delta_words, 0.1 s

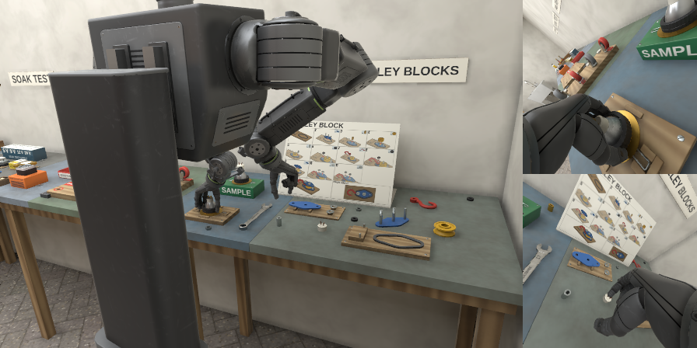R 44 404 1021, 0 100 0, 79 0 62, 25, tips 12 14 104, 13 65 105, 5 37 62, -8 34 55, -18 32 50. L -199 511 1186, 0 100 0, 74 0 -67, 54, tips 12 -9 104, 18 -75 106, 3 -74 105, -10 -73 103, -23 -73 92. Base. Camera 543, -2 32 95, 100 5 0

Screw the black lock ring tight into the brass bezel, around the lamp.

R left 1 tipaway 0 open 1t500500500i500500500m500500500r500499499l500500499 L near 3 cw 30 close 15t499480497i499505500m500507499r500500500l500499499 B500500500
